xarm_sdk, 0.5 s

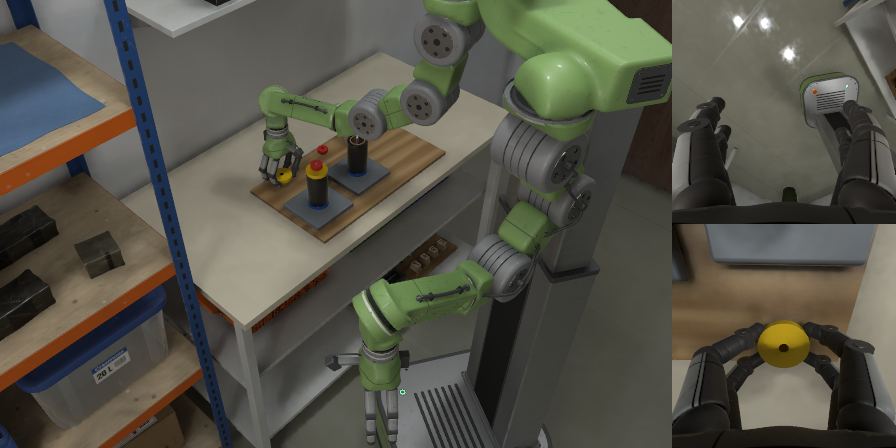R 400 -543 39, 0 0 -100, 83 56 0, 41, tips 19 -28 146, 18 29 146, -18 28 146, -18 -29 146. L 378 334 225, 0 0 -100, -20 -98 0, 126, tips 18 74 147, 18 -74 147, -18 -74 147, -18 74 147. Base. Camera 595 976 1313, -16 -70 -69, -97 24 -2
right.set_servo_cartesian([400.0, -542.9, 39.4, -180.0, 0.0, 124.3])
right.set_gripper_position(274)
right.move_thumb(19.1, -28.1, 145.8)
right.move_index(18.4, 28.6, 146.0)
right.move_middle(-18.4, 27.7, 145.7)
right.move_ring(-18.4, -28.8, 145.8)
left.set_servo_cartesian([378.0, 334.1, 224.6, -179.8, 0.0, -11.5])
left.set_gripper_position(850)
left.move_thumb(18.4, 74.0, 146.6)
left.move_index(18.4, -74.1, 146.5)
left.move_middle(-18.4, -74.1, 146.5)
left.move_ring(-18.4, 74.1, 146.5)
base.move(0.0, 0.0, 0.0)

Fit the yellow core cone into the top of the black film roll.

right.set_servo_cartesian([370.2, -540.3, 87.4, -180.0, 0.0, 124.3])
right.set_gripper_position(173)
right.move_thumb(18.8, -15.9, 142.5)
right.move_index(18.4, 10.0, 140.5)
right.move_middle(-18.4, 10.7, 140.8)
right.move_ring(-18.4, -10.2, 140.7)
left.set_servo_cartesian([378.2, 333.9, 224.6, -179.9, 0.1, -11.5])
